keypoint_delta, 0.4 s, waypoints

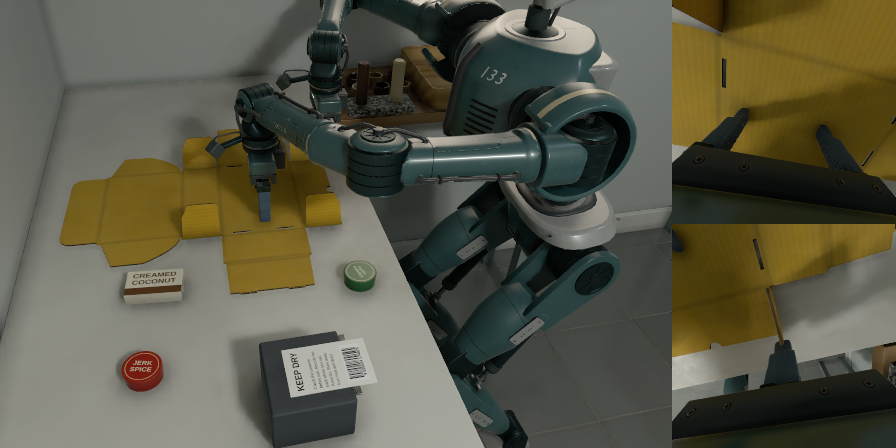R -4 670 1126, 0 100 0, -19 0 98, 0. L -122 703 951, 0 100 0, -19 0 98, 95. Base. Camera 718, 2 62 78, 100 -3 0

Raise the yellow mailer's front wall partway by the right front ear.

R460465492500501495499501504 L499515498501499501501500501 B500500500
